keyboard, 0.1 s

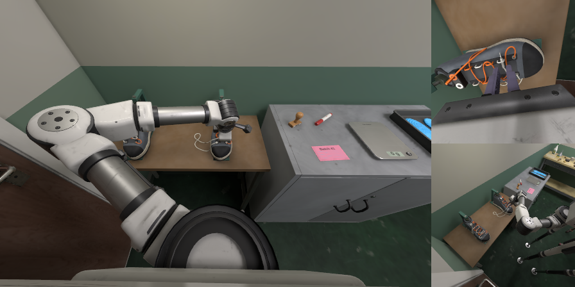R 36 482 447, 1 90 43, 0 43 -90, 15. Base. Camera 602, 0 77 63, 100 0 0

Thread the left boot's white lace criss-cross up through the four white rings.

> d2 r1
